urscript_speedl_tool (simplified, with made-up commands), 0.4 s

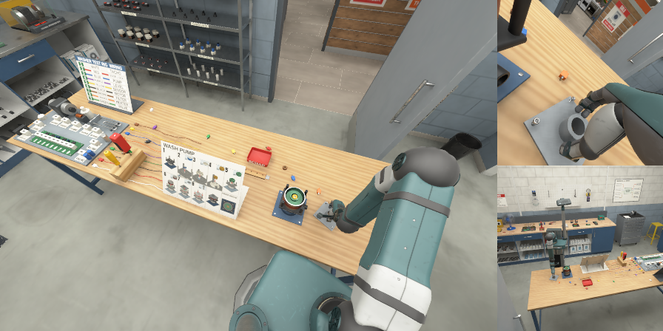R 398 884 313, 0 100 0, 47 0 88, 56, tips 15 12 125, 23 82 126, 6 83 125. Base. Head 35 56. Camera 915, 0 83 56, 100 0 0

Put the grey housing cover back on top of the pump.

speedl(in_tool([0.000, -0.001, 0.010, 0.00, 0.00, 0.00]), a=5)
rq_move(121)
set_thumb([-0.001, 0.012, 0.000])
set_index([0.000, -0.011, 0.000])
set_middle([0.000, -0.012, -0.001])
set_base([0.000, 0.000, 0.000])
set_head([0.00, 0.00])
